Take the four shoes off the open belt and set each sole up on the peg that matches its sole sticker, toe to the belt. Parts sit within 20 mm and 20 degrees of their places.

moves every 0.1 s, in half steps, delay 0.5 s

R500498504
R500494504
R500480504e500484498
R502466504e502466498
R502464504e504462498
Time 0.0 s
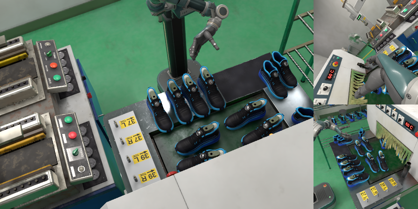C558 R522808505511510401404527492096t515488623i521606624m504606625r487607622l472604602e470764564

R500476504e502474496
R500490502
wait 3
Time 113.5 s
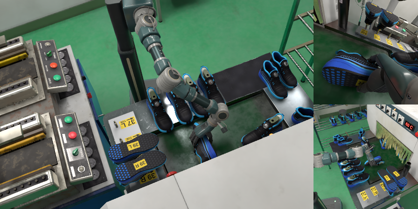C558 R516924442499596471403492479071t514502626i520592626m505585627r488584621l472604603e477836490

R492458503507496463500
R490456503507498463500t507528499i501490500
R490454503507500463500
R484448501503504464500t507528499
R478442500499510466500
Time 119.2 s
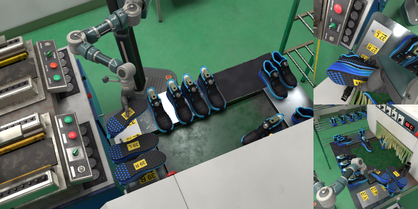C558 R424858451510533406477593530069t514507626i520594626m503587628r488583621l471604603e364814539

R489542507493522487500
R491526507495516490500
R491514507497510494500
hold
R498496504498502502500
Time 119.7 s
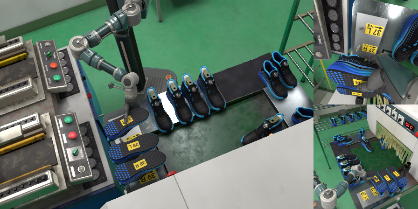C558 R420878452486525404503597525069t515507626i520595626m503588628r488583621l471604603e365822538

hold
hold
R500494504500496502500
R499496506502492502500
R498500504
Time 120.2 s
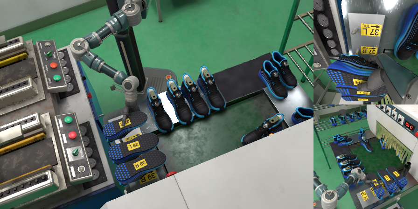C558 R417885453478523405513597521069t516507626i520595626m503588628r488583621l471604603e364825538

R502500502
R504500500
R504500498
R504502498
R504502498i502485501m502474494
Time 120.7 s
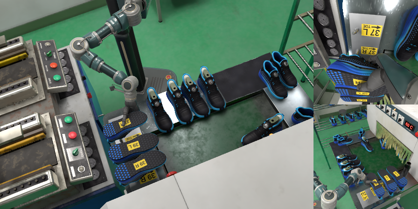C558 R417885453480524405512597522069t516507626i520595626m503588628r488583621l471604603e364825538

R502502502
R500502504
R501502506
R499502506
R499500506
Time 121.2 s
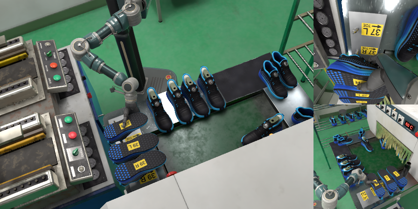C558 R418887451480524405512597522069t516507626i520595626m503588628r488583621l471604603e365825537

hold
R500494504
hold
hold
hold
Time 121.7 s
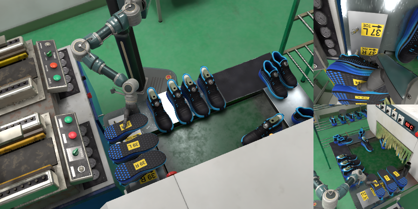C558 R418889451481524405512597522069t515507626i521594626m504588628r488583621l472604603e365826537

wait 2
R500498504500500500500t496519499i500489501m501484498
Rt499506500i500496500m500493499
Rt500499500i500501500m500501500r500501500
Rt500498500r500502500l500502499
Rt500496500i500499501m500499500r500502500l500503498
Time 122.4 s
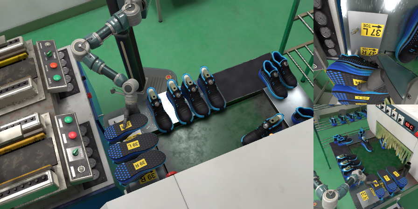C558 R418890451481524405512597522069t515507626i521594626m504588628r488583621l472604603e365826537

Rt500496501i500497502m500497500r500502500l500503498
Rt500492500m500502499r500506500l500503498
Rt500485496i500506498m500513498r500518500l500510493
Rt500479493i500513494m500517495r500523497l499515486
Rt500478490i500519487m500521490r500519495l498517482
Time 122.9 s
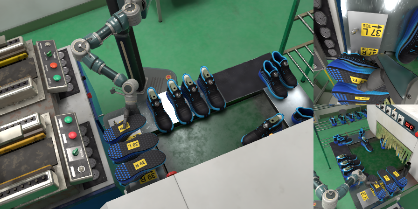C558 R417890452481524405512597522077t516506626i521602625m504594628r488586622l472605602e365826537

R500500502t502484492m500511493r500515493l498514484
Rt498493495i500505495m500506495l498509488
Rt499498498i500498502l499504494
Rt499500500r500502499l500499501
R502502502l501498503
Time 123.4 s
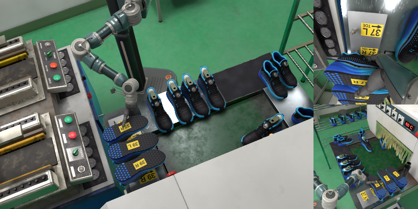C558 R418889452481523405512597521096t516486622i521612621m504610624r488607620l472617592e365826537

Ri500499501l501498503
R500502502
R500502502l500499502
R502502502l501498503
R502502502l501497503
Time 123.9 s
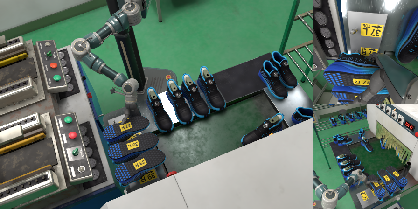C558 R417890452481524405512597522096t515475615i521619616m504619618r487619614l469625583e365826537

R502502502l501497504
Rl500499501
Rl500499500
Rl500499501
Rl501499502
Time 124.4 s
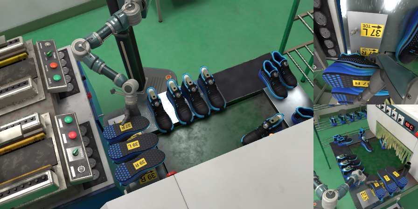C558 R417891452481524405512597522096t515475616i521619616m504619617r487619614l470623587e365826537

Rl501498503
Rl501497503
hold
Rl500499501
R502500502
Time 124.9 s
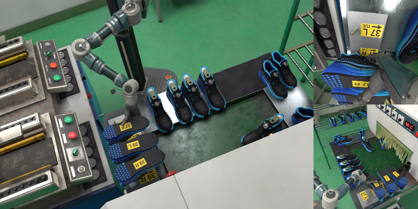C558 R417891452481524405512597522096t515476616i521619616m504619617r487619614l471619590e366826537

hold
hold
hold
R503498510e498508502
R504498520
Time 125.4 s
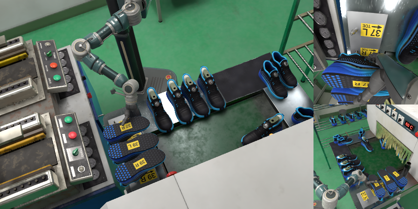C558 R418891452481524405512597522096t515476616i521619616m504619617r487619614l472616593e366826537

R503498532
R504496542
R507494554
R509494559
R513492559500498502500
R521486556498494504500
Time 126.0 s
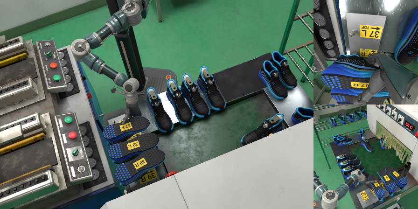C558 R418891454481524405512597522096t515475616i521619616m504619617r487619614l472616593e365827537

R534478547495488506500
R549468538493482511500e515498485
R567456526489476517500
R582448517486470519500
R591442510482466522500
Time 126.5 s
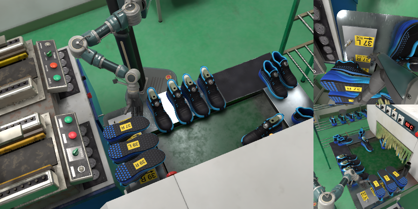C558 R420889469482524405511597522096t515475616i521619616m504619617r487619614l472616593e361826542

R597436508482462524500
R599434505480460526500e550496455
R599434503480462526500
R599432503480462524500
R599432503482462524500
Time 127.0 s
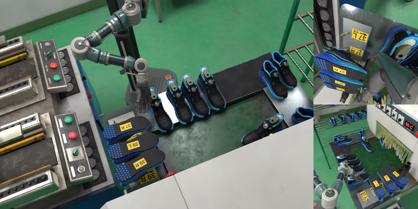C558 R438878476501513401493599513096t515475616i521619616m504619617r487619614l472616593e366823536

R597434504482462524500
R597434504480460524500
R599432503480460524500
R599430503480462524500
R597432502480462524500
